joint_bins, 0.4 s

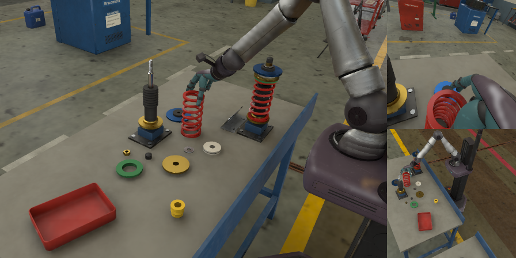R joints 24 42 13 100 59 -8 -31, 642 -114 908, 23 28 -93, 76 -65 0, 96, tips 15 -11 123, 24 104 125, 6 106 125, -10 40 66, -22 39 60. Torso joints 694. Base. Camera 65 869 1502, 42 -72 -55, -84 -54 7

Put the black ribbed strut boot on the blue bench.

49 134 47 99 134 175 161 193 128 136 128 128 121 128 129 121 128 128 128 128 128 128 128 128 128 128 128
